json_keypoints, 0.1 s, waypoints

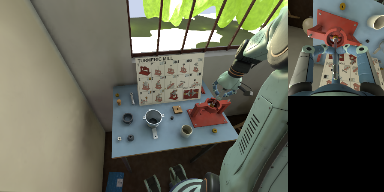R 297 -319 182, 0 1 -100, 45 89 1, 4, tips 0 -11 132, 8 5 132, -8 5 132. Base. Camera 49 183 676, 60 -23 -77, -35 -94 0
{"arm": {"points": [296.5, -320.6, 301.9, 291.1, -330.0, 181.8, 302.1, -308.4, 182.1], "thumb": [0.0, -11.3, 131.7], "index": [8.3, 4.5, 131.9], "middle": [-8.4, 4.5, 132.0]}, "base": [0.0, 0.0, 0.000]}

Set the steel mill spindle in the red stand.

{"arm": {"points": [296.5, -320.6, 296.9, 292.1, -328.1, 176.8, 301.1, -310.3, 177.0], "thumb": [0.0, -2.8, 125.7], "index": [-3.7, -2.2, 121.8], "middle": [3.9, -1.9, 122.1]}, "base": [-0.1, -0.1, 0.000]}
